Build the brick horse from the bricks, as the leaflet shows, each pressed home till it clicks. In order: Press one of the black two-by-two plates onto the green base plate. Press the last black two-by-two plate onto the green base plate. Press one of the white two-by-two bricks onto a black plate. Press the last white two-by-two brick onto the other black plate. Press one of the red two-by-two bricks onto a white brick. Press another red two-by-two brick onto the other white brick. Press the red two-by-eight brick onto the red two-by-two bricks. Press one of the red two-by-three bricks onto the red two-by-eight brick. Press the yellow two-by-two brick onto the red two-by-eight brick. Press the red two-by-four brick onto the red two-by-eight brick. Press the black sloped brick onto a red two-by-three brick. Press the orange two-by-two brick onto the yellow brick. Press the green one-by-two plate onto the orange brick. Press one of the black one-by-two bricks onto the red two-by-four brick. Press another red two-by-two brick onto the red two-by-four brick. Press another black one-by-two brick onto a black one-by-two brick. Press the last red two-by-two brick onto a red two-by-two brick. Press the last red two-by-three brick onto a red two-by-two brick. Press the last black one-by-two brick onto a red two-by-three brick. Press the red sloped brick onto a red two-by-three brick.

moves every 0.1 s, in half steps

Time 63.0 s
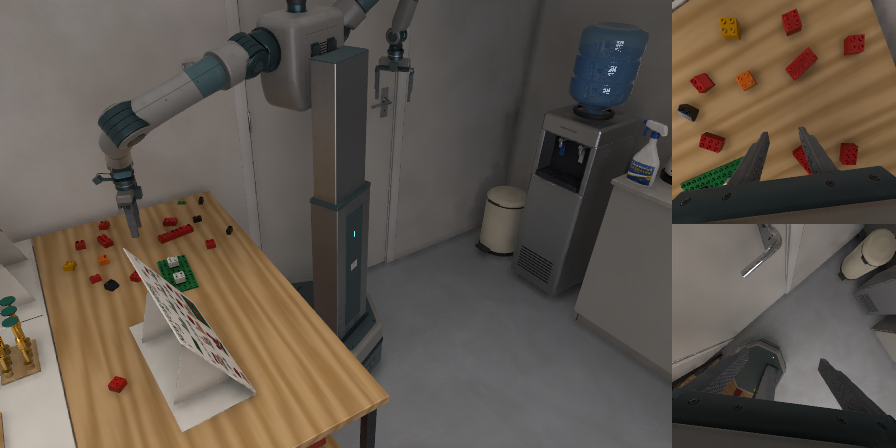C532 R558682794500600500596500473128e574533775 L320743628500600500475500597054e357625571

L419506562500414502500
L419508562500414502500
L419510560500414502500
L419512560500414502500
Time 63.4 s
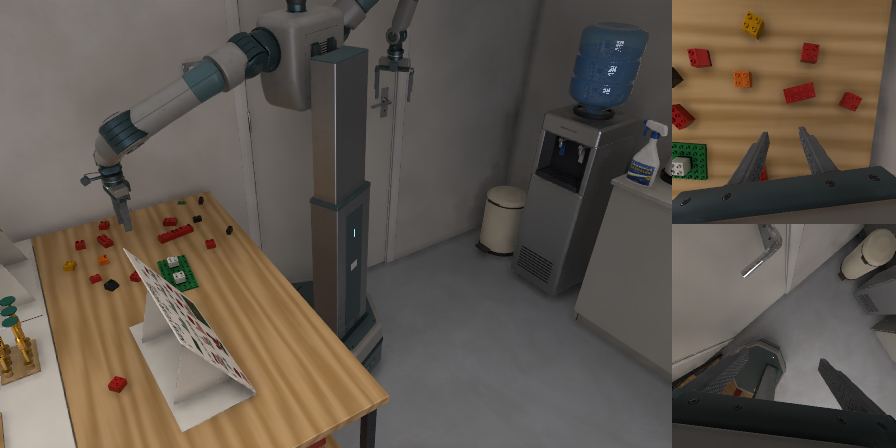C532 R558682794500600500596500473128e574533775 L306745638500600500431500572054e351634581

L421514560500414500500
L419516562500414502500
L421518560500414502500
L421518560500416502500
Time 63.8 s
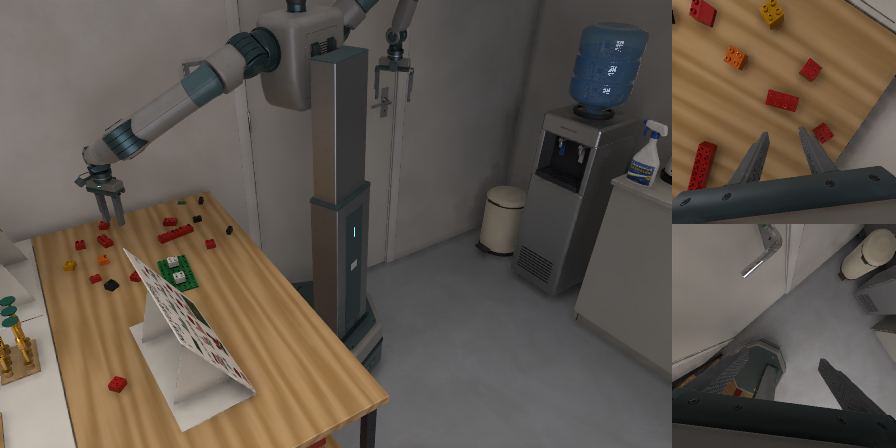C532 R558682794500600500596500473128e574533775 L293748649500600500404500530054e346644594

L422520558500422500500
L428518555500436502500
L439516548498456502500
L454510536498476502500
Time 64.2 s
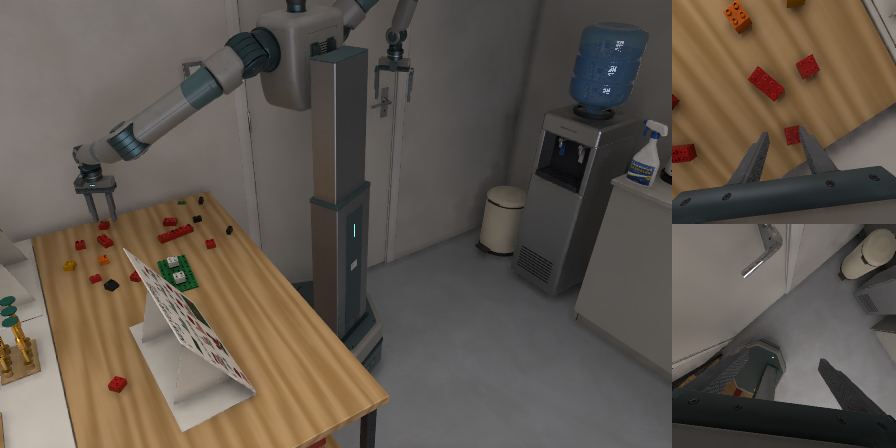C532 R558682794500600500596500473128e574533775 L280751658500600501400500490054e342651609

L472506519
hold
hold
hold
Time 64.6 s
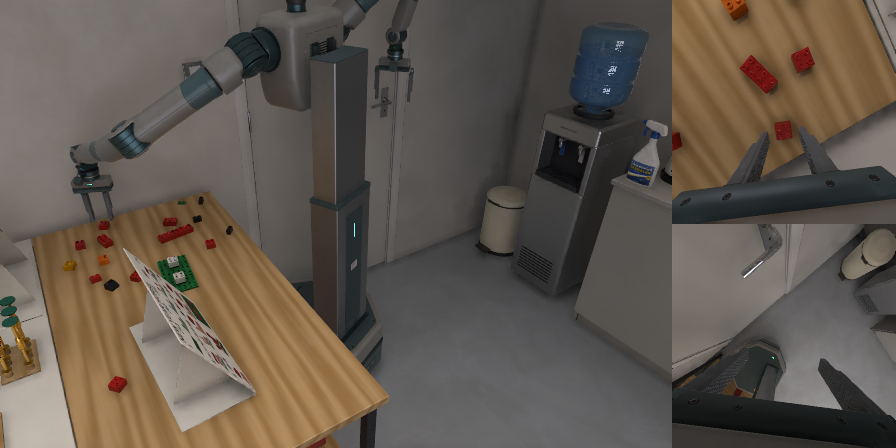C532 R558682794500600500596500473128e574533775 L277752661500600500401500486054e340652615

hold
L502498500
hold
L502504500
L502520498
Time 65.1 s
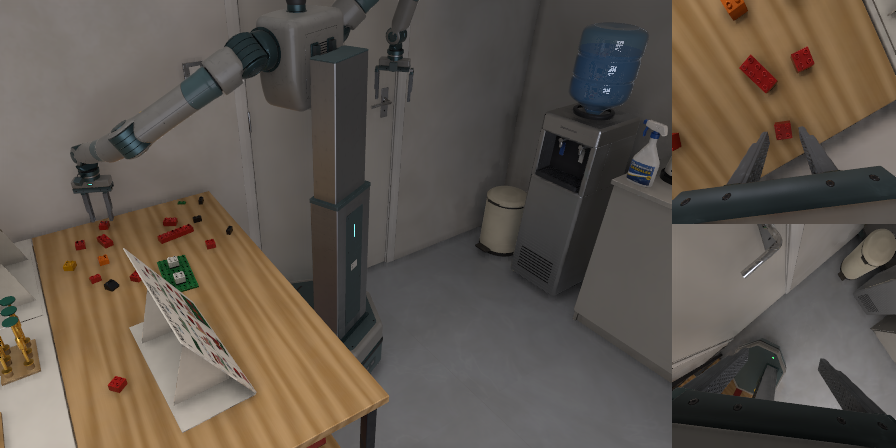C532 R558682794500600500596500473128e574533775 L277752661500600500401500486054e340652615

L503532496
L504532498
L502524498
hold
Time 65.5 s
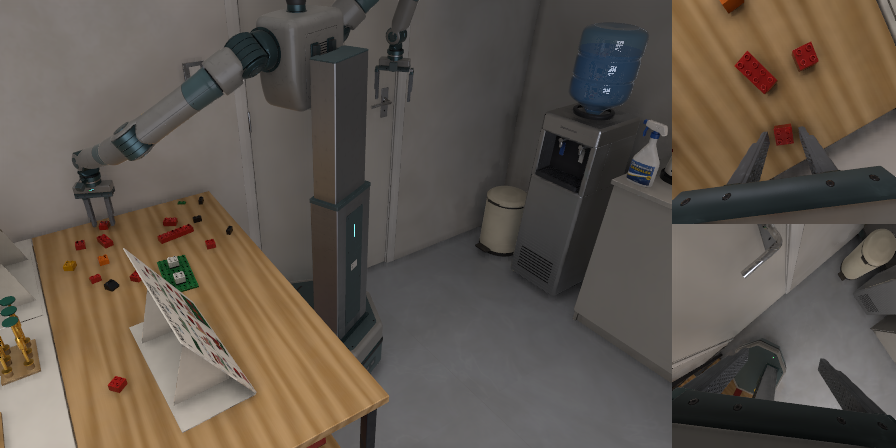C532 R558682794500600500596500473128e574533775 L277758661500600500401500486054e341654617

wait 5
L502498498
hold
hold
L502498498
hold
hold
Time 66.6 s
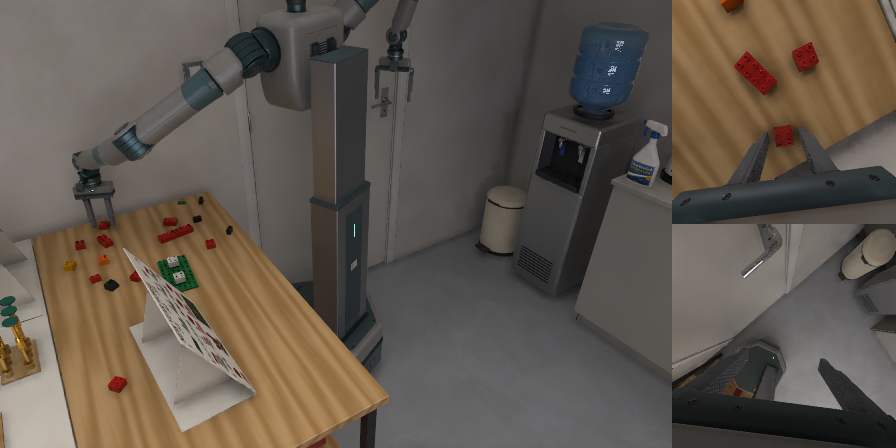C532 R558682794500600500596500473128e574533775 L277758660500600500401500486054e341655618

L502498500500500500460
L502498500500500500460
L502498500500500500463
hold
L502496498
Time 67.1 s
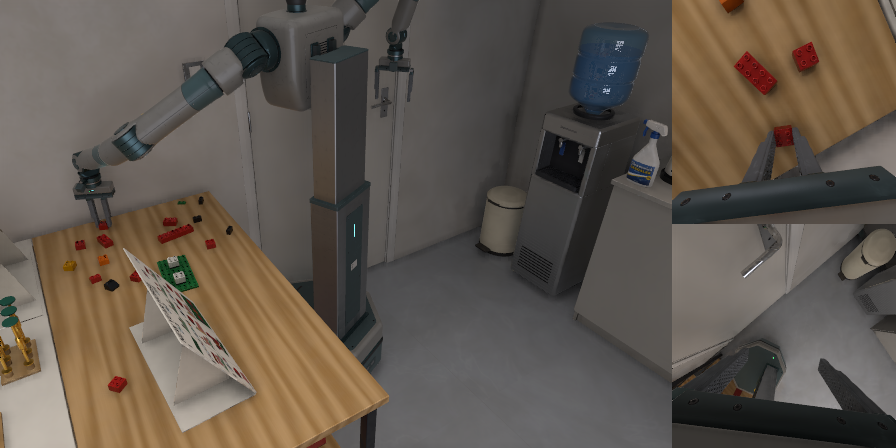C532 R558682794500600500596500473128e574533775 L277758660500600500401500486030e341655618

L504476498
L507454493500502500500
L520442482500508500500
L538448467500518500500
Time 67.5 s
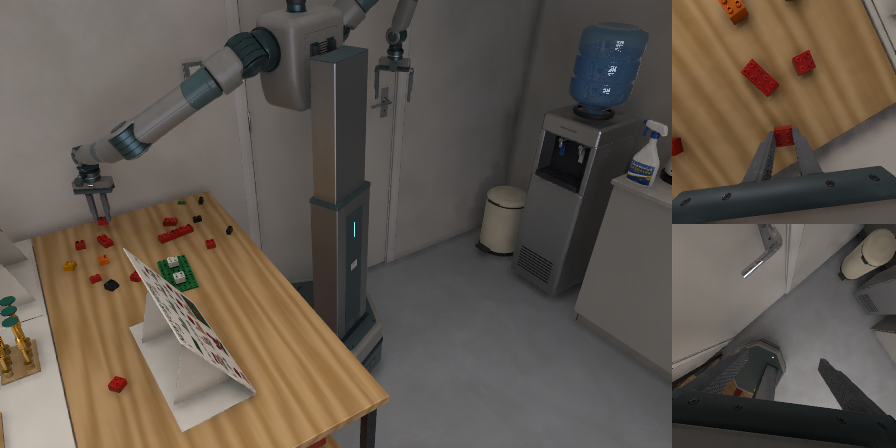C532 R558682794500600500596500473128e574533775 L278753659499600500401499488030e341652613

L558458449502536498500
L575466437502556498500e526450398
L586470425502574498500
L593472420500582498500
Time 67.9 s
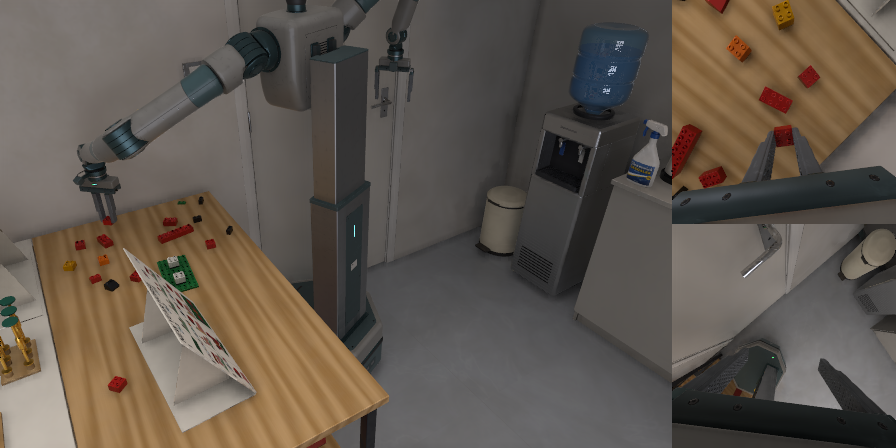C532 R558682794500600500596500473128e574533775 L290746648499600500402499521030e345644596

L597474418500586498500
L597474418500588498500
L599476416500590498500
L597478416500588498500
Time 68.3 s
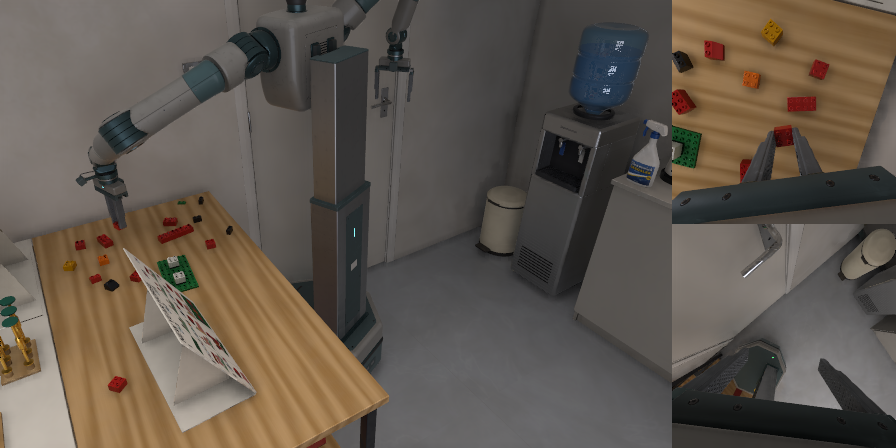C532 R558682794500600500596500473128e574533775 L306742634499600500425499567030e352633579

L597482416500588498500
L597484418500588498500
L597488418502588498500
L597490418500588498500
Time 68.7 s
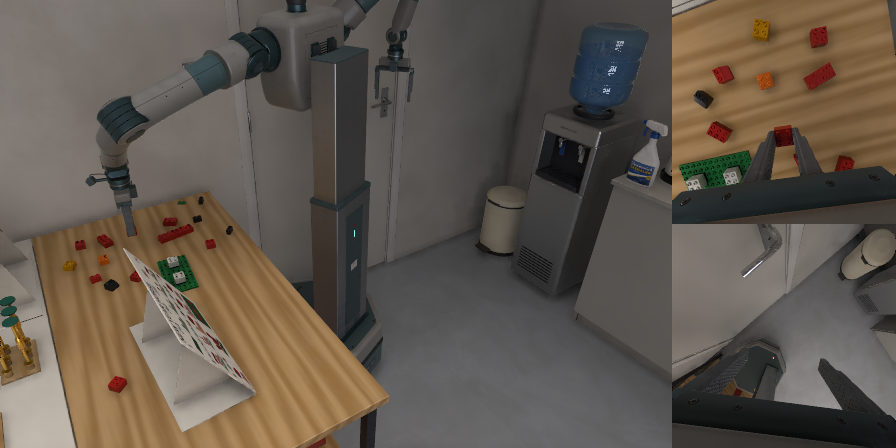C532 R558682794500600500596500473128e574533775 L322740620499600500468500595030e359619568

L597494418500588498500
L597496418500588500500
L597498418500586500500
L595502418500586498500
